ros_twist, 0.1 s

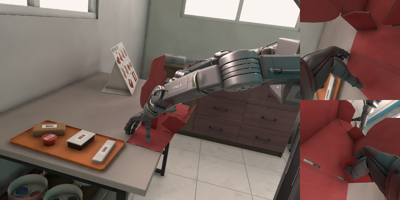R 581 -69 827, 29 2 -96, 29 95 10, 0, tips 16 30 101, 18 40 105, 3 35 104, -9 33 100, -20 39 92. L 607 239 816, 0 24 -97, -84 53 13, 81, tips 12 11 103, 17 -90 104, 3 -91 105, -11 -90 102, -24 -88 86. Base. Camera 407 1018 1261, 21 -92 -34, -96 -26 12

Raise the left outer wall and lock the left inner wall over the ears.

right_twist: {linear: {x: 0.000, y: 0.000, z: 0.000}, angular: {x: 0.00, y: 0.00, z: 0.00}}
right_gripper: {position: 0.000}
right_thumb: {thumb_x: 0.000, thumb_y: 0.000, thumb_z: 0.000}
right_index: {index_x: 0.000, index_y: 0.000, index_z: 0.000}
right_middle: {middle_x: 0.000, middle_y: 0.000, middle_z: 0.000}
right_ring: {ring_x: 0.000, ring_y: 0.000, ring_z: 0.000}
right_little: {little_x: 0.000, little_y: 0.000, little_z: 0.000}
left_twist: {linear: {x: -0.059, y: 0.001, z: -0.003}, angular: {x: 0.00, y: -0.01, z: 0.22}}
left_gripper: {position: 0.080}
left_thumb: {thumb_x: 0.000, thumb_y: 0.000, thumb_z: 0.000}
left_index: {index_x: 0.000, index_y: 0.000, index_z: 0.000}
left_middle: {middle_x: 0.000, middle_y: 0.000, middle_z: 0.000}
left_ring: {ring_x: 0.000, ring_y: 0.000, ring_z: 0.000}
left_little: {little_x: 0.000, little_y: 0.000, little_z: 0.000}
cmd_vel: {linear: {x: 0.000, y: 0.000}, angular: {z: 0.00}}
